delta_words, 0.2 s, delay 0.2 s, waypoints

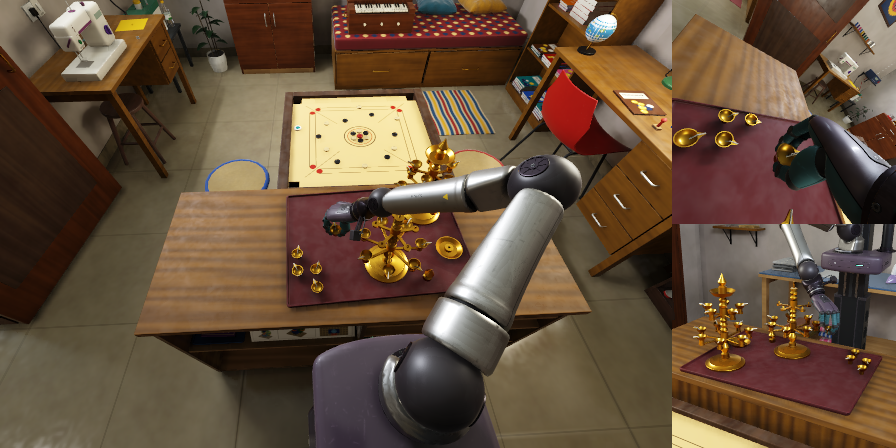R 0 787 528, -5 100 3, -90 -6 44, 12, tips 15 34 123, 23 60 125, 6 60 124, -10 42 56, -22 42 51. Base. Head -6 54. Camera 1717, 0 81 58, 100 0 0

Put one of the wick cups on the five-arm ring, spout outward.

R right 80 up 100 away 10 ccw 48 close 12t501509498i499494498m500497499r500500500l501500500 B500500500 E501497
